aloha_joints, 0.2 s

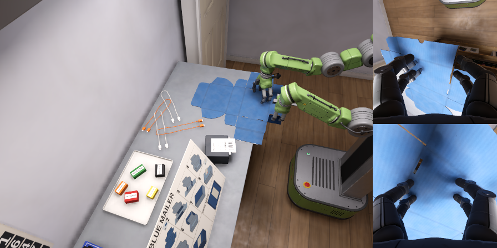R joints -16 14 43 49 49 -132 -61, 568 -59 17, 1 1 -100, -57 82 0, 80, tips 19 -48 146, 18 48 146, -18 48 147, -18 -49 146. L joints -1 -24 73 65 80 -139 -25, 470 85 80, 6 -43 -90, -1 90 -43, 81, tips 19 49 147, 18 -48 147, -18 -48 147, -18 49 147. Torso joints 684. Base. Camera 579 966 1036, 27 -55 -79, -94 -32 -9
[-0.013, -0.425, 1.282, 1.139, 1.390, -2.420, -0.442, 0.64, 0.019, 0.049, 0.147, 0.018, -0.048, 0.147, -0.018, -0.048, 0.147, -0.018, 0.049, 0.147, -0.272, 0.241, 0.744, 0.850, 0.853, -2.308, -1.061, 0.63, 0.019, -0.048, 0.146, 0.018, 0.048, 0.146, -0.018, 0.048, 0.147, -0.018, -0.049, 0.146, 0.684, 0.000, 0.000, 0.000]

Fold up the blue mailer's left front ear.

[-0.104, -0.396, 1.236, 1.160, 1.341, -2.361, -0.403, 0.63, 0.018, 0.048, 0.146, 0.018, -0.048, 0.147, -0.018, -0.048, 0.147, -0.018, 0.048, 0.147, -0.274, 0.234, 0.751, 0.840, 0.841, -2.294, -1.068, 0.64, 0.019, -0.048, 0.146, 0.018, 0.048, 0.147, -0.018, 0.048, 0.147, -0.018, -0.047, 0.146, 0.682, 0.000, 0.000, 0.000]
